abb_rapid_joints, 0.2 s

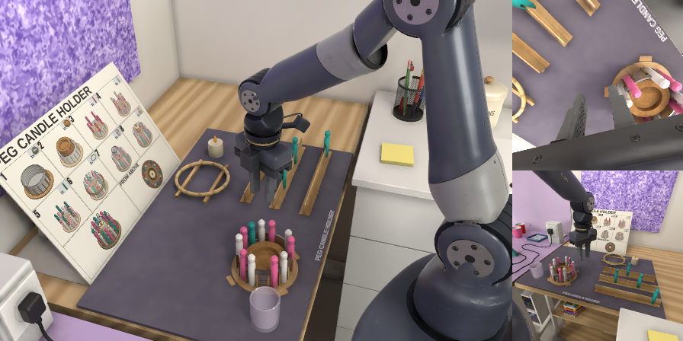R joints -8 29 97 0 53 99, 462 56 923, 1 0 -100, -100 3 -1, 30. Torso joints 480. Base. Camera -78 623 1567, 56 -57 -60, -72 -70 -1
MoveAbsJ [-7.7,28.8,97.1,0.2,53.5,99.3], vmax, fine, tool0;
g_MoveTo 30.0;
Set_torso [480.0];
Set_base [0.0,0.0,0.0];

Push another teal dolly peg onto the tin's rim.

MoveAbsJ [-1.7,31.2,93.6,-0.1,55.0,85.0], vmax, fine, tool0;
Set_base [0.1,0.0,0.0];
